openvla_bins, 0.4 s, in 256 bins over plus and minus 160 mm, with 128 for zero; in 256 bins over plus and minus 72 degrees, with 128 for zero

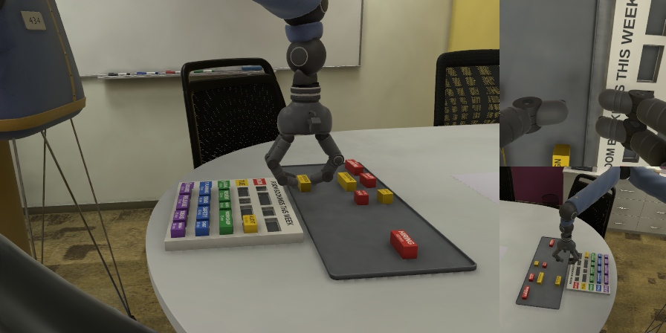R 114 36 889, 2 96 29, -100 4 -7, 27, tips 0 -25 159, 15 24 160, -15 24 160. Base. Camera 359, -3 -96 -29

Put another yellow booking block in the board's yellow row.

177 111 178 128 127 128 46 128 128 128 128 128 128 128 128 128 128 128 128
